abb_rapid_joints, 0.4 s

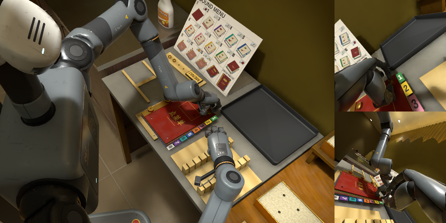R joints 38 31 -67 80 -36 30 76, 480 136 154, 5 64 -77, 5 77 64, 12, tips 17 32 123, 25 61 125, 6 61 124, -14 61 121. L joints 66 72 -120 103 11 -43 130, 536 343 35, 2 -1 -100, -89 -45 -1, 5, tips 16 -31 107, 25 -59 109, 6 -45 64, -14 -43 57. Torso joints 801. Base. Camera 261 -395 1042, 8 61 -79, 99 -13 -1
T_ROB_R: MoveAbsJ [37.8,31.1,-66.5,79.8,-35.8,30.4,76.4], vmax, fine, tool0;
T_ROB_R: g_MoveTo 12.2;
T_ROB_R: Set_thumb [16.8,32.4,123.2];
T_ROB_R: Set_index [24.8,61.2,124.8];
T_ROB_R: Set_middle [5.6,61.0,124.4];
T_ROB_R: Set_ring [-13.9,61.4,120.8];
T_ROB_L: MoveAbsJ [66.3,72.5,-119.6,103.0,11.4,-43.3,129.9], vmax, fine, tool0;
T_ROB_L: g_MoveTo 4.6;
T_ROB_L: Set_thumb [16.4,-30.8,106.8];
T_ROB_L: Set_index [25.0,-58.7,108.5];
T_ROB_L: Set_middle [5.6,-45.0,64.2];
T_ROB_L: Set_ring [-13.5,-42.6,57.4];
Set_torso [800.7];
Set_base [0.0,0.0,0.0];

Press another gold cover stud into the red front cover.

T_ROB_R: MoveAbsJ [38.2,30.4,-66.6,78.6,-35.5,30.9,76.4], vmax, fine, tool0;
T_ROB_R: g_MoveTo 12.1;
T_ROB_R: Set_thumb [16.9,32.3,123.2];
T_ROB_R: Set_index [24.6,61.8,124.7];
T_ROB_R: Set_middle [5.6,60.3,124.4];
T_ROB_R: Set_ring [-13.4,60.7,120.7];
T_ROB_L: MoveAbsJ [64.7,70.1,-119.2,99.7,11.5,-42.2,130.4], vmax, fine, tool0;
T_ROB_L: g_MoveTo 0.0;
T_ROB_L: Set_thumb [20.3,-53.8,94.8];
T_ROB_L: Set_index [24.0,-37.7,93.8];
T_ROB_L: Set_middle [5.6,-45.0,63.2];
T_ROB_L: Set_ring [-13.5,-42.9,57.0];
Set_torso [799.9];
Set_base [-0.1,0.0,0.1];
